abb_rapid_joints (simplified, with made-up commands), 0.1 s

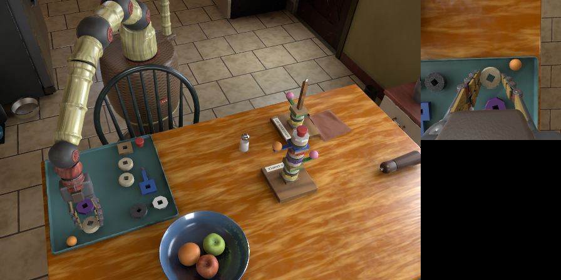R joints 46 54 19 47 9 48 -34, 642 -589 51, 23 -7 -97, -31 -95 -1, 53. Torso joints 162. Base. Camera 1381 -679 1130, -53 43 -73, 63 78 1
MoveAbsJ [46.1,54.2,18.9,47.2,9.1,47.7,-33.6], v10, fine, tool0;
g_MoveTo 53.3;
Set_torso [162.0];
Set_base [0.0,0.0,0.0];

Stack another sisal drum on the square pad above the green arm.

MoveAbsJ [45.6,50.2,18.6,49.4,8.8,49.8,-32.9], v300, fine, tool0;
g_MoveTo 43.9;
